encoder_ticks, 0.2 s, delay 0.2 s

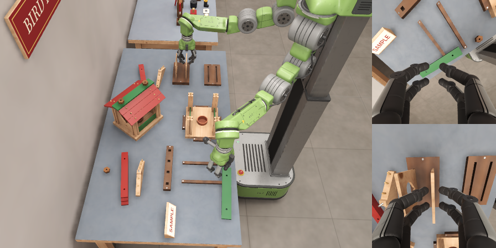R joints 4 -5 63 33 144 111 -41, 535 -228 114, 0 0 -100, -100 -1 0, 19, tips 18 -18 146, 18 18 146, -18 18 146, -18 -18 146. L joints 49 -9 77 33 45 -127 46, 377 540 200, 0 0 -100, -63 -77 0, 19, tips 18 18 146, 18 -18 146, -18 -18 147, -18 18 146. Torso joints 834. Base. Camera 501 1160 1254, 1 -62 -78, -100 -4 1
2094,1996,2767,2419,3685,3313,1584,19,18,-18,146,18,18,146,-18,18,146,-18,-18,146,2609,1950,2924,2427,2561,607,2574,19,18,18,146,18,-18,146,-18,-18,147,-18,18,146,834,0,0,2048

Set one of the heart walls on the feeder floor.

2093,1995,2767,2420,3685,3313,1584,8,18,-11,146,18,11,146,-18,10,146,-18,-12,146,2609,1950,2924,2427,2561,607,2574,20,18,18,146,18,-17,146,-18,-18,147,-18,18,147,834,0,0,2048
